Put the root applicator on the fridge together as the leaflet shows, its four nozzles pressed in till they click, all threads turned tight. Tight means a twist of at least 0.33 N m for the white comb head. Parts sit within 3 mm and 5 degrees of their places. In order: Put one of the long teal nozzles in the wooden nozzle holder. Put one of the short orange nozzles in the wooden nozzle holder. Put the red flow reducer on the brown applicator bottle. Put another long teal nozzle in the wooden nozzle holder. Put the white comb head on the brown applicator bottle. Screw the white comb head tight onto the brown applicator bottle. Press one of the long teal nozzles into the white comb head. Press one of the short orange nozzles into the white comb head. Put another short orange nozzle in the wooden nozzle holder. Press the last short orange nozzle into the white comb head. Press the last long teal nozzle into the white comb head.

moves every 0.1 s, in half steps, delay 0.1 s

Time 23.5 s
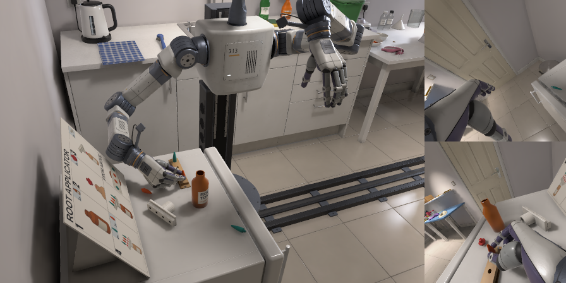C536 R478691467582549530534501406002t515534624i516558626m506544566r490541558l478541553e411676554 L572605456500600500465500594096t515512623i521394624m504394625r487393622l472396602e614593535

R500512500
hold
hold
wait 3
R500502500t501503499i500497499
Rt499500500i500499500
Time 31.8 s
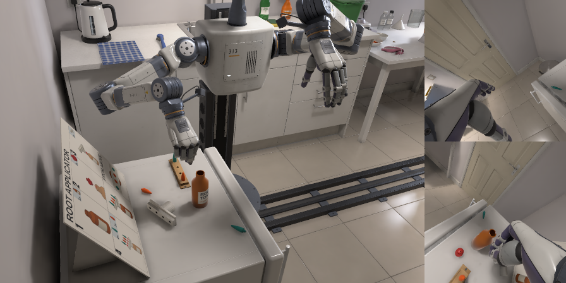C536 R486663454500600500550500414000t514540624i517551626m507543568r490541560l479540555e410647519 L572605456500600500465500594096t515512623i521394624m504394625r487393622l472396602e614593535

R500486500t501490500i499512501m500500504r500499503l500500502
R502476502500498500500t501484500i497522501m500500506r500498503l500500503
R504468502500494500500i498517499r500499503
R507462505500484500500l500500502
R509462507500476500500r500500502
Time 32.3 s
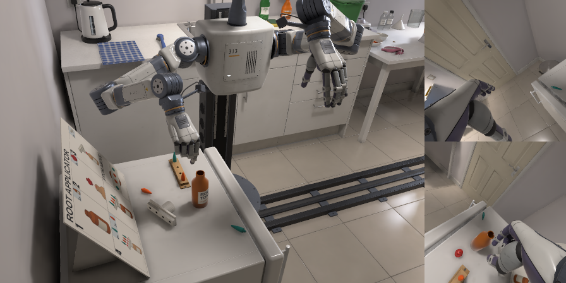C536 R486658454500600500552500415016t515525624i515569626m507543574r490539564l478540558e412646517 L572605456500600500465500594096t515512623i521394624m504394625r487393622l472396602e614593535

R513470511500468500500r500501501
R515478513500464500500r500501501l501499501
R515496513500460500500t500501500
R513510511500460500500
R513526513500460500500
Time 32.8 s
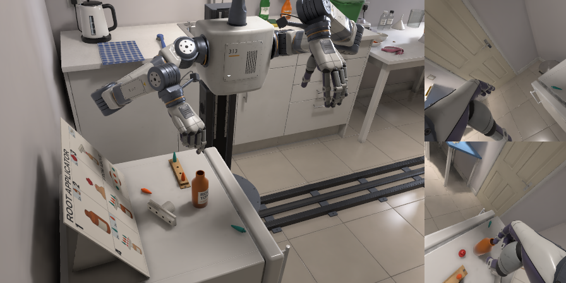C536 R489653457500600500575500434018t515524624i515570625m507543574r491540566l479539559e414646514 L572605456500600500465500594096t515512623i521394624m504394625r487393622l472396602e614593535

R513532511500460500500
R513536511500460500500
R513536511500460498500
R513536511500460498500
R513536511500460500500
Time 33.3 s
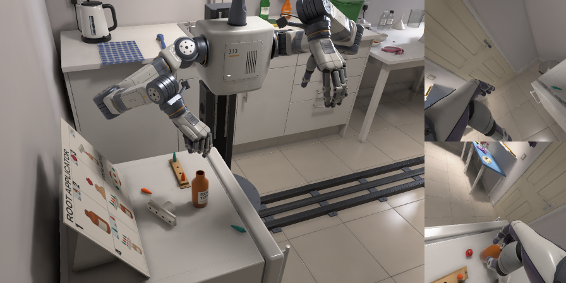C536 R492661460500600500593500463017t515524624i515570625m507543574r491540566l479539560e415650515 L572605456500600500466500594096t515512623i521394624m504394625r487393622l472396602e614593535

R513536511500460500500
R513536511500460500500
R511536509502460500500
R509538507500460502500
R507538505500460500500
